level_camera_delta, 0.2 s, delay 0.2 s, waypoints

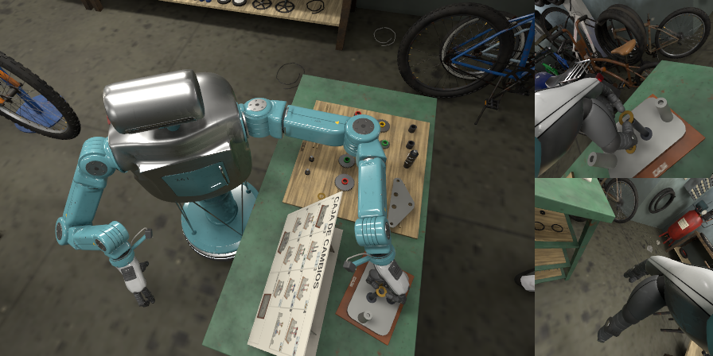R -435 1009 209, -3 100 9, 26 10 -96, 96, tips 15 -12 123, 21 106 124, 4 106 125. L 255 905 154, -12 98 -13, -79 -1 61, 11, tips 16 -28 107, 18 -64 109, 7 -44 65. Base. Camera 1026, -5 87 49, 100 6 0

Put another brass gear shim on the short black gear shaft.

R500499500500500500500 L496511500501501500489t499498498i501505498m500500500 B500500500
